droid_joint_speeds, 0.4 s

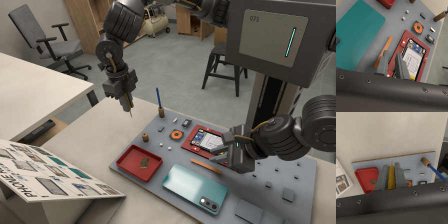R joints 120 11 -134 70 -64 40 -144, 636 -206 139, 0 0 -100, -94 -35 0, 14. L joints 109 38 -124 110 -20 7 -67, 553 106 73, 20 -66 -73, -82 -52 25, 16. Torso joints 628. Camera 849 308 552, -45 -61 -65, -74 66 -10

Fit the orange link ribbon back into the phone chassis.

[0.00, 0.00, 0.00, 0.00, 0.00, 0.00, 0.00, 1.00, -0.20, 0.21, 0.04, -0.08, 0.17, 0.12, -0.97, 0.85, -0.002]
